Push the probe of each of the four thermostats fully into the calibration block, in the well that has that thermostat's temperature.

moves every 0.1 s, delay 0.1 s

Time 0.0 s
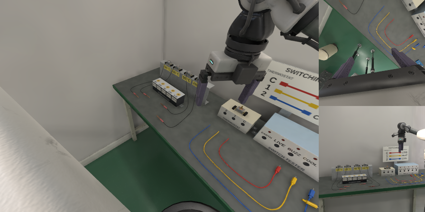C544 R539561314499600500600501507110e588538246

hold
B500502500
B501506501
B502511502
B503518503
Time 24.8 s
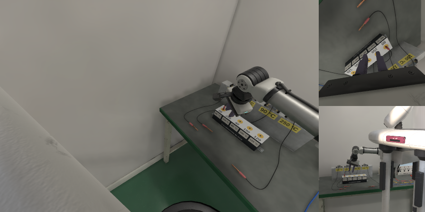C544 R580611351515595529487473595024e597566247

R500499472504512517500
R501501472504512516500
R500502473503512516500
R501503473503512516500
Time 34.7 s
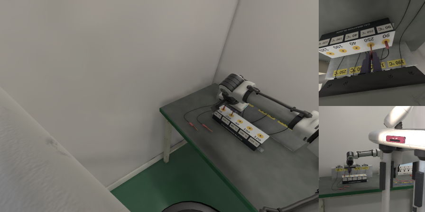C544 R592618363548583528447502585007e595562261

R499514500
R500515500
R500515500
R500516500
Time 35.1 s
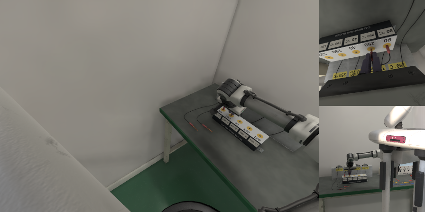C544 R593622363549582529447502585007e595564262

R500513500
R500510500
R500510500
hold
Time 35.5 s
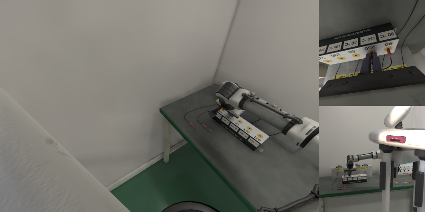C544 R593625363549582529447502585007e596567262

R500510500
hold
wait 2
R500504500
R500501500499500501517
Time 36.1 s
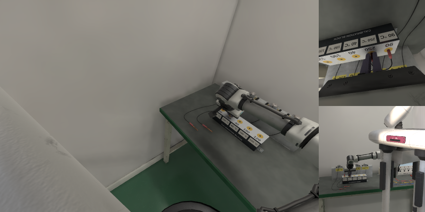C544 R593626363550582529447502585007e596567262

R500500500499500501500
hold
hold
hold
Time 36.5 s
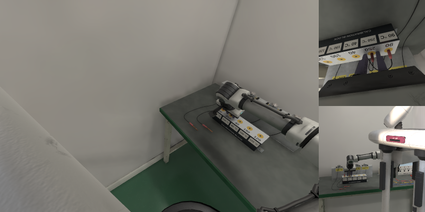C544 R592625362549583528447502585024e595567262

hold
R498493498498499500500e499492499
R496486496496497501500e498487498
R494483495492493502500
R493485495488489502500
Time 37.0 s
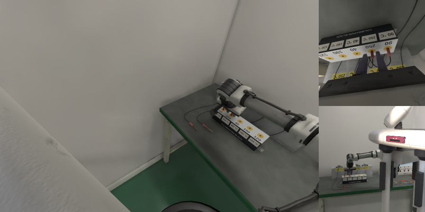C544 R591621362547584526445505583024e595564262

R491487496485487502500
R489488496485487502500
R488489496485488503500
R487489496485488503500
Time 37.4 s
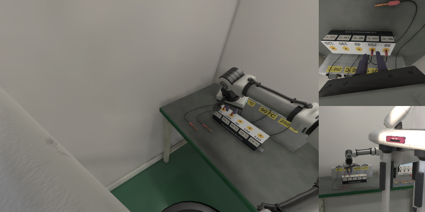C544 R587616360540590517431518570024e593559264

R486491497485488502500
R486493498485487502500e492490516
R486494498485487502500
R486495497485488502500
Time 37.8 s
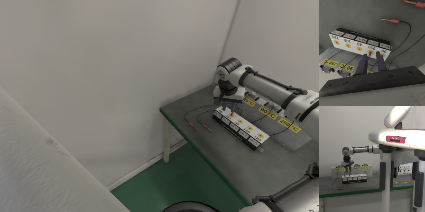C544 R582612359535594504419528552024e590556270

R484498498485488503500
R484500498485488503500
R485503498485487502500
R486505499485487502500
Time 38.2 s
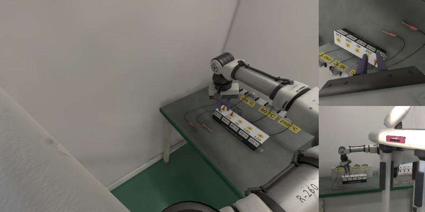C544 R575612358532594490411533530024e587555277

R486507499485488503500
R487508499485488503500
R488510499485487502500e488503521
R489511500485487502500e485497521
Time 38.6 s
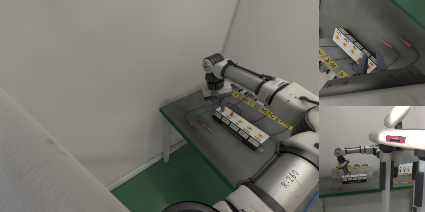C544 R570614357531592476406533506024e583556286

R490512500485487502500e483494521
R490512500485488502500e484499521
R491513500485488502500e484501521
R492513501485487503500e482498520
